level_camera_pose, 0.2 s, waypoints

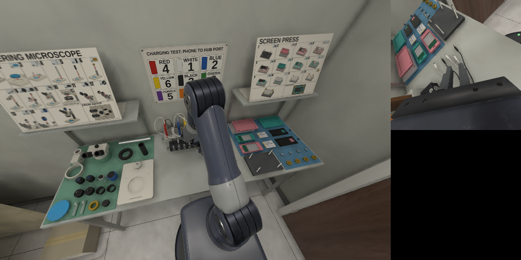R 128 666 425, 72 69 -1, -23 23 -95, 16. Base. Head -12 48. Camera 762, 0 74 67, 100 0 0
R532666356572569499477523405016 B500500500 E500500

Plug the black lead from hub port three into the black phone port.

R545680351588547507504506400016 B500499501 E496503
